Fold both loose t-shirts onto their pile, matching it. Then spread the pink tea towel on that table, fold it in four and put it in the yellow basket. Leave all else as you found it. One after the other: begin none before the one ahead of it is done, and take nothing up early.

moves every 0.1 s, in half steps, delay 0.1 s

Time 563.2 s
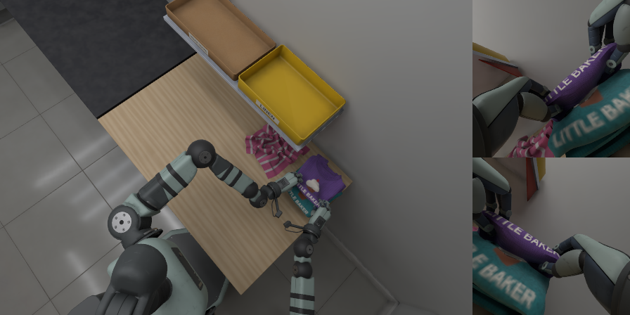C571 R597763287529569566555431548005t513529606i518548607m504547606r489539602e563746172 L578763311565571526445568452003t514469604i518453606m504454605r490462602e482703315

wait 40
R497498500500502500500
R495496497 L493496498
R491496495497502500500t503535482 L489494496t502471486i498519491
R492496496t502527488i499483493m500492496r501499499 L492494496t501477490i499514494m499506497r500499499
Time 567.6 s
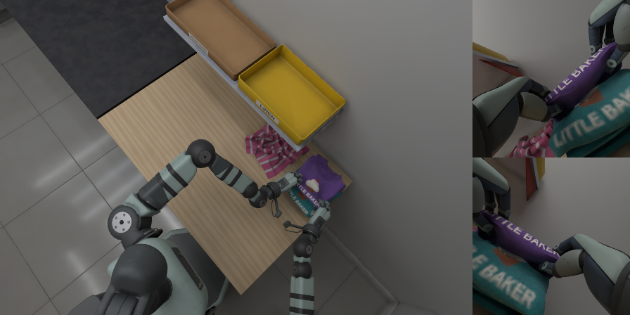C571 R597763286529570566556432547005t513529606i518548607m504547606r489539602e563746171 L577763310565571526445568452003t514469604i518453606m504454605r490462602e482702316

R494492499t500515495i499491496m500496497r500503499 L496494498t499490497i499506497m499502499r500494500
R497492500t499502499i499502499m500502499r500507499 L498492501t498502500i499496499m500495500r500490500
R500490500t499505499i498499499m500498499 L498490501t498500500i499499499m500498500r500492501
R498488501t499502498i499500498m500501499r501508500 L498488501t498503500i499497499m500496500r500490501
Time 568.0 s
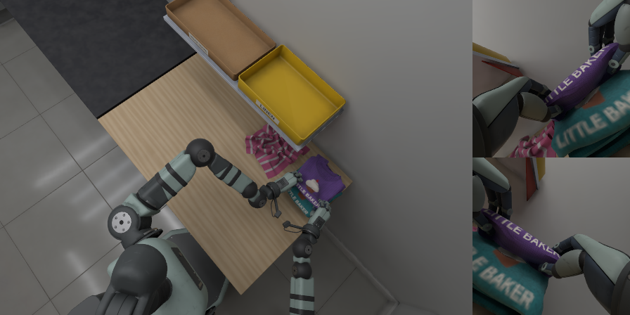C571 R596762286530570565556432548009t513528606i518550606m504549606r489546602e563745171 L577761310565571526445568452009t513472605i518450605m503450605r490453602e481702316

R498488501t499504498i499498498m500499499 L498488501t499501500r500493500
R498486501t499501498i499502498m500502499r501508500 L498488501t499505500i499495500m500495500r500494500
R500486503t499502499i499500499m500501499 L500488503t499502500i500497500m500499500r500499500
R500488503t499498499i499503499m500504499r501507500 L500488503t499505499i500496500m500496500r500497500
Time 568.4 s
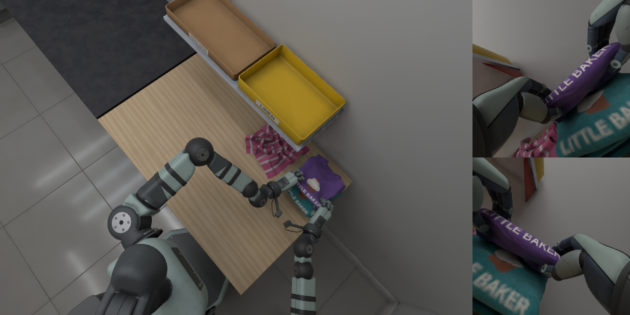C571 R597759287529570565556432548012t512527604i517552605m503552605r490555602e564744171 L577759311565571526445568452017t512476605i517446605m503447605r490446602e480701316

R498488501r500501500 L498488501t500501500i501499500m500499500r500499500
R500488500t500494499i500506500m500506500r499502500 L500488500t501504500i500497500m500495500r500496500
R498488497i501504500m500503500r499500500 L498488497t501501500i500498500m500498500r500498500
R483490485t501493500i501505501m500505501r499504500e496504488 L482490487t500504500i500495500m500495500r500495500
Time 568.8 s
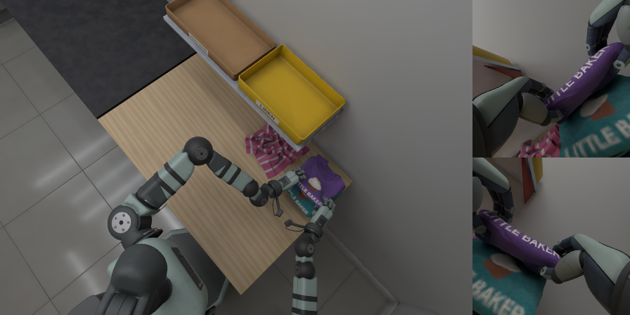C571 R597757286529570565556432547023t512522603i517557604m503557605r490557602e564743171 L577757310565571526445568452024t513479604i517443605m503443605r489442602e480700317

R466492473t501493501i501506501m500506501r500507500 L466492473t500507500i500493500m500493500r500493500
R456494464t500491501i500509501m500509500r500510500 L456492464t500510500i500490500m500490500r500490500
R455492462t500490501i500510500m500510500r500511500 L455492462t500511500i500489500m500489500r500489500
R459488464498500501500t500489500i500511500m500511500r500511500 L459486464500500503500t500512500i500489500m500489500r500489500
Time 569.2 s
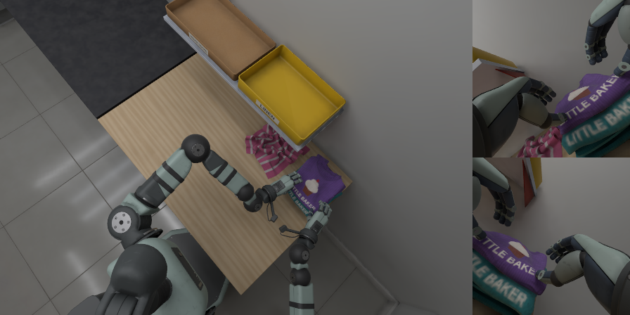C571 R589756280530570565556432548041t512513605i518566605m503566605r489567602e563742164 L569756303565571526445568452043t512488605i517432605m503433605r489432602e477702320

R462482469497500505500t500489500i500511500m500511500r500511500 L464482467497500505500t500512500i500489500m500489500r500489500
R466472473493498508500t500491500i500509500m500509500r500508500 L468472472495500507500
R471468477493498508500r500505500e503476482 L471466480495500507500
R479468483494500505500 L478466485494498505500
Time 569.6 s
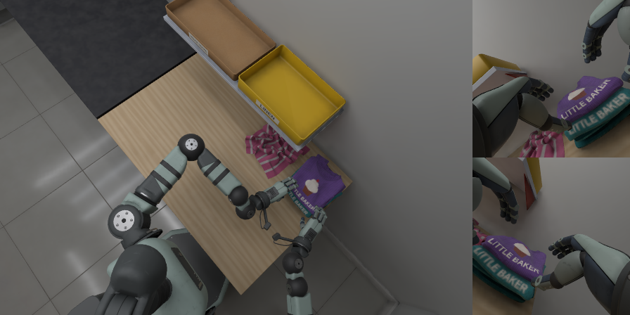C571 R582751273526573563559436550064t512501605i518578605m503578605r489578602e563737158 L562751297562575523441564450065t512499605i518422605m503422605r489421602e472718325

R484476490495500504500 L484472492495498504500
R492486493 L492482499
R498496497
hold
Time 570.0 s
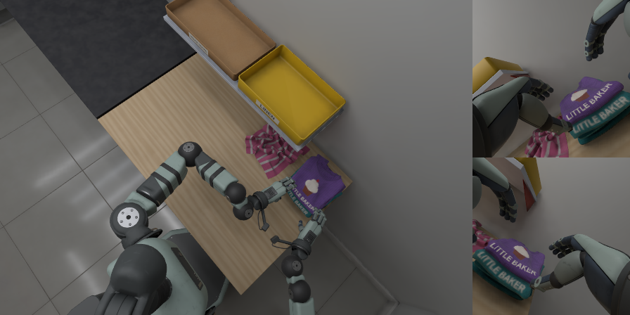C571 R580748272524575561560439551066t512500605i518578605m503578605r489579602e564735158 L561748296560577522440562449066t512500605i518422605m503422605r489421602e471729324

hold
B499501500
L496498498 B495507502
B487518505
B478530508
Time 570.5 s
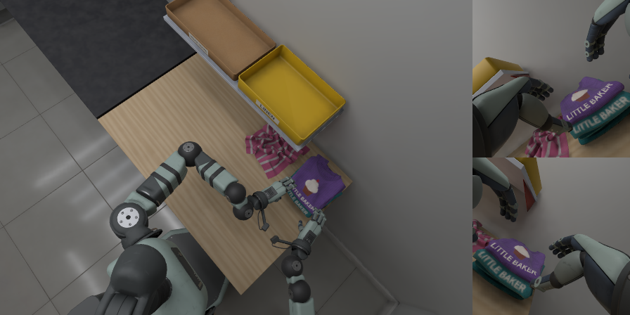C571 R579748273524575561560439552066t512500605i518578605m503578605r489579602e560735160 L559748296560577523440561449066t512500605i518422605m503422605r489421602e466729325

B470539510
B466544512
B465545513
B468542512
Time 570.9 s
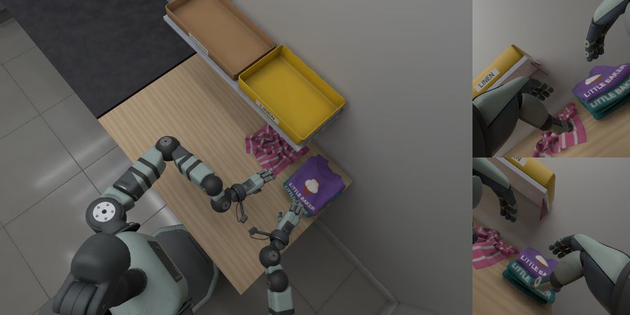C571 R551747284522575562557438554066t512500605i518578605m503578605r489579602e540735169 L530747307559577525443562446066t512500605i518422605m503422605r489421602e439730332

B474535510
B481525507
B490513504
hold
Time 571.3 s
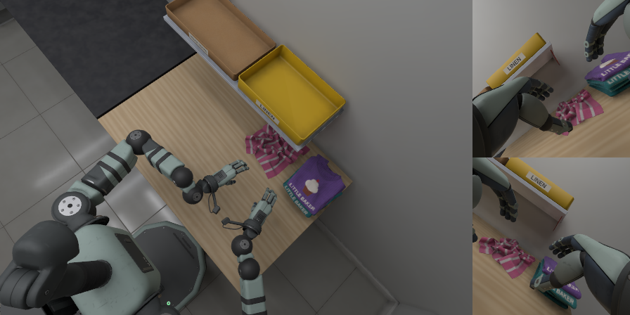C571 R535747290521575562556438555066t512500605i518578605m503578605r489579602e526735175 L514747312559577526444562445066t512500605i518422605m503422605r489421602e423729335

hold
hold
hold
hold
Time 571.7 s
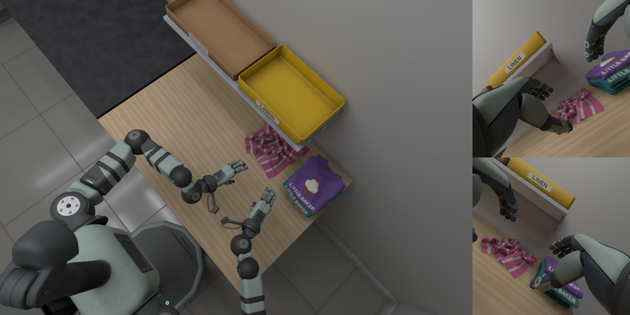C571 R537748289520575563557439555066t512500605i518578605m503578605r489579602e527735174 L516748312558577526443562445066t512500605i518422605m503422605r489421602e423729335

hold
hold
hold
hold
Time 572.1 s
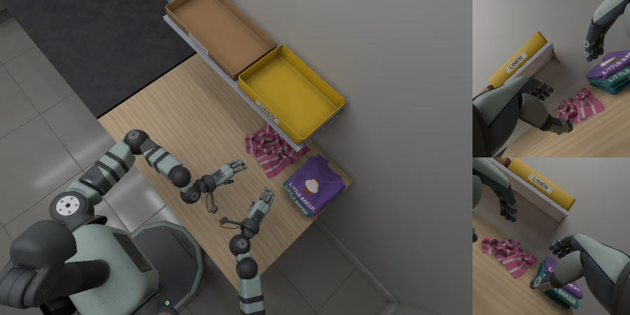C571 R536748290521575563556439555066t512500605i518578605m503578605r489579602e527735174 L515748312558577526444562445066t512500605i518422605m503422605r489421602e423729335

R498498501r500499500 L496498501i500501500
R500502510496498501500t500502500i500499500 L499502511498502504500t500498500i500502500r500501500
R505506522491496505500t500508501i500496501m500498500r500496500 L503506526493504508500t500493501i500505501m500502500r500504500
R513512536483494508500t500502500i500497500m500497500r500497500 L509514544488506514500t500498500i500503500m500503500r500503500
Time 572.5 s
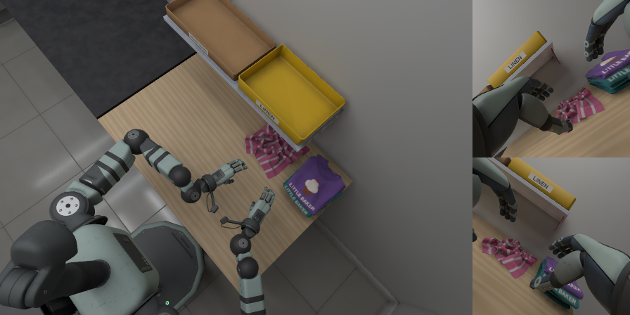C571 R537748291519577561556440557064t512501605i518578605m503578605r489578602e528734177 L515748314557578525442560445064t512499605i518423605m503422605r489422602e422726336

R518520545480494511500t500502500i500499500m500499500r500496500 L514520556487508518500t500497500i500504500m500505500r500504500
R521526552477492513500t501511500i500494500m500497500r500497500 L517526563485510522500i500503500m500505500r500505500e477482513
R522530554473492514500t500500499i500499500r500497500 L518530568483510524500t500497500i500505500m500505500
R525532554472490512500t500501500i500497500m500495500r500495500e503488590 L521534568483508524500t500497500i500505500m500505500r500505500
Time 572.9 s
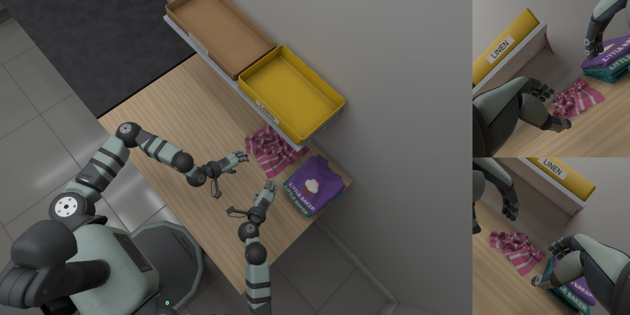C571 R542755302507588547558458570051t513510605i518572606m503575605r489573602e530731192 L519755328544589511429542443054t512495605i517429605m503428605r489428602e417722339

R527534553472488512500t500501500i500497500m500495500r500495500e497490589 L525536564484508525500t500496500i500504500m500505500r500505500
R528538552470486511500t500504500m500495500r500495500 L529540559486508527500i500504500m500505500r500505500
R530540550471486508500i500497500m500495500r500495500 L528542557487506528500t500497500i500505500m500505500r500505500
R526540546472486507500t500503500i500497500m500495500r500496500 L525542551487504526500t500497500
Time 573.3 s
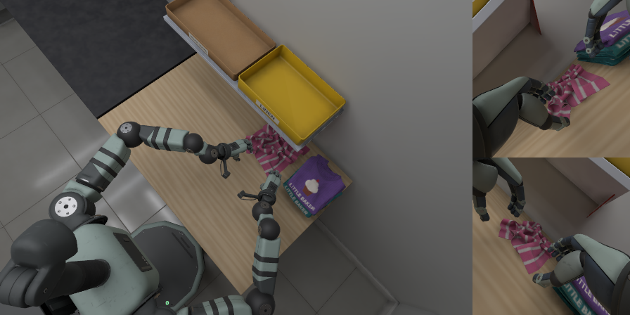C571 R548764313496596527553480582046t513511605i518570606m503569605r489567602e528727212 L525764341526597498420520443044t512491605i517434605m503434605r490434602e424719336

R523538538477488506500t500504500i500496500m500495500r500496500 L524540543489502522500t500496500i500503500m500503500r500503500
R518532529482492504500t500504500i500495500m500496500 L518532532492502516500t500496500
R515522519487494503500t500501500i500498500m500499500 L512522521494502512500t500496500
R508510507t500509499i500494499m500497499 L504510512t500498500i500501500m500501500
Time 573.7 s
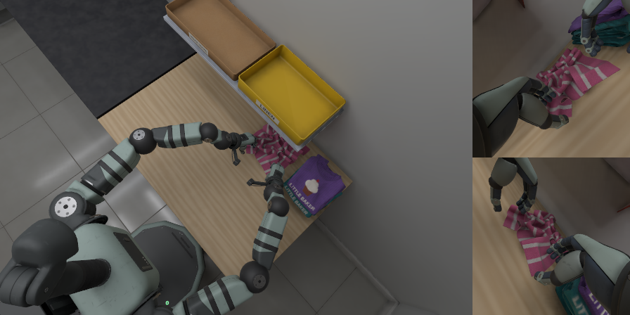C571 R552771320490599512547494588038t513514605i518565606m503564605r489563602e523722228 L529771349513599491417506444037t513487605i517437605m503437605r490437602e435717328

Rt500501500i500498500m500499500 Lt500493499i500504499m500502499
R498500497t500504499i500496499m500498499 L496498498t500499500i500501500m500501500
Rt500498500i500501500m500501500 Lt500499500i500499500m500499500
Ri500501500
